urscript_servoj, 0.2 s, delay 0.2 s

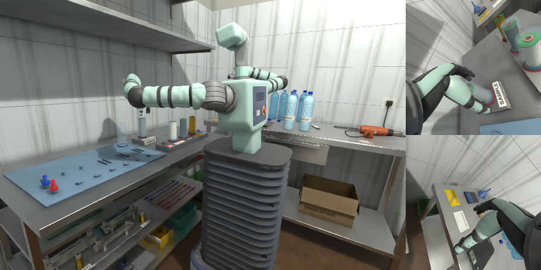R joints 110 139 -81 135 -140 118 -145, 269 -506 314, 0 0 -100, 50 -87 1, 81, tips 13 -10 103, 18 89 104, 3 90 105. L joints 82 46 -54 72 124 -83 -8, 593 102 204, -1 0 -100, -33 94 0, 73, tips 13 3 105, 20 -82 105, 5 -82 105. Torso joints 254. Base. Camera -303 924 393, 49 -83 -26, -86 -52 3
servoj([1.9144, 2.4272, -1.4053, 2.3636, -2.4432, 2.0636, -2.5306]) # right
rq_move(0) # right
set_thumb([0.013, -0.010, 0.103]) # right
set_index([0.018, 0.089, 0.104]) # right
set_middle([0.003, 0.090, 0.105]) # right
servoj([1.4235, 0.7986, -0.9346, 1.2540, 2.1645, -1.4463, -0.1359]) # left
rq_move(25) # left
set_thumb([0.013, 0.003, 0.105]) # left
set_index([0.020, -0.082, 0.105]) # left
set_middle([0.005, -0.082, 0.105]) # left
set_torso([0.254])
set_base([0.000, 0.000, 0.0000])

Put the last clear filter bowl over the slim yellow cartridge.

servoj([1.9141, 2.4273, -1.4034, 2.3632, -2.4430, 2.0649, -2.5318]) # right
servoj([1.4361, 0.8524, -0.9800, 1.1297, 2.0789, -1.3477, -0.0539]) # left
set_base([0.000, 0.000, 0.0001])
